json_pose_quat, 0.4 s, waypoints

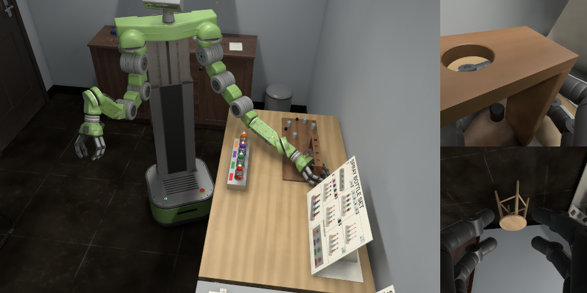R 522 -469 202, 43 -26 -87, 52 85 0, 40, tips 18 -28 146, 18 28 147, -18 28 146, -18 -28 146. L 798 555 38, 84 48 -25, 52 -85 9, 41, tips 19 29 147, 18 -28 146, -18 -28 147, -18 28 147. Base. Camera 1798 -293 1254, -72 24 -65, 30 95 2
{"right": {"position": [0.522, -0.469, 0.202], "rotation": [0.249, 0.262, 0.930, -0.069], "gripper": 0.040, "thumb": [0.018, -0.028, 0.146], "index": [0.018, 0.028, 0.147], "middle": [-0.018, 0.028, 0.146], "ring": [-0.018, -0.028, 0.146]}, "left": {"position": [0.798, 0.555, 0.038], "rotation": [0.130, -0.754, -0.239, -0.597], "gripper": 0.041, "thumb": [0.019, 0.029, 0.147], "index": [0.018, -0.028, 0.146], "middle": [-0.018, -0.028, 0.147], "ring": [-0.018, 0.028, 0.147]}, "base": [0.000, 0.000, 0.000]}

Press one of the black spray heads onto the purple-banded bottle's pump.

{"right": {"rotation": [0.249, 0.262, 0.930, -0.068]}, "left": {"position": [0.802, 0.558, 0.037], "rotation": [0.125, -0.754, -0.244, -0.597], "gripper": 0.027, "thumb": [0.019, 0.022, 0.147], "index": [0.018, -0.022, 0.147], "middle": [-0.018, -0.020, 0.146], "ring": [-0.018, 0.020, 0.147]}}
